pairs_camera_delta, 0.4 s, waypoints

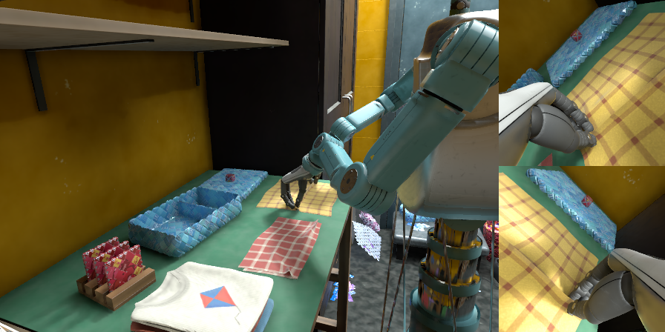R 239 54 1286, 4 95 30, -91 -8 40, 0, tips 14 36 125, 21 50 125, 5 49 126. L 144 120 1087, 4 95 30, 91 8 -40, 0, tips 15 -38 126, 21 -54 125, 4 -50 126. Base. Camera 1258, -5 -95 -30

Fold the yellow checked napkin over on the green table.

R: position x=+0 y=-4 z=+0 rotation rx=+0.1 ry=+0.1 rz=-0.1 thumb thumb_x=+2 thumb_y=+14 thumb_z=-4 index index_x=-1 index_y=-9 index_z=-4 middle middle_x=+0 middle_y=-5 middle_z=-2 | L: position x=-1 y=-2 z=-2 rotation rx=-0.3 ry=-0.5 rz=-0.3 thumb thumb_x=+0 thumb_y=-13 thumb_z=-4 index index_x=-1 index_y=+4 index_z=-1 middle middle_x=+0 middle_y=+4 middle_z=-2 | base forward=+0 left=+1 turn_left=+0.0
